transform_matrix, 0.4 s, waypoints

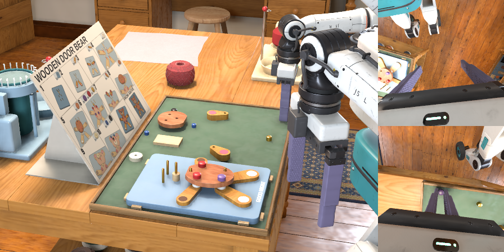R 134 -510 823, 0 0 -100, 44 90 0, 18. L 357 178 1020, 0 0 -100, 0 100 0, 128. Camera 750 1000 1601, -19 -87 -45, -98 21 1
right matrix: -0.896 0.443 -0.001 0.134 0.443 0.896 0.004 -0.510 0.002 0.003 -1.000 0.823; gripper: 0.018
left matrix: -1.000 -0.001 -0.001 0.357 -0.001 1.000 0.000 0.178 0.001 0.000 -1.000 1.020; gripper: 0.128

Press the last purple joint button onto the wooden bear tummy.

right matrix: -0.896 0.443 -0.001 0.134 0.443 0.896 0.004 -0.510 0.002 0.003 -1.000 0.839; gripper: 0.000
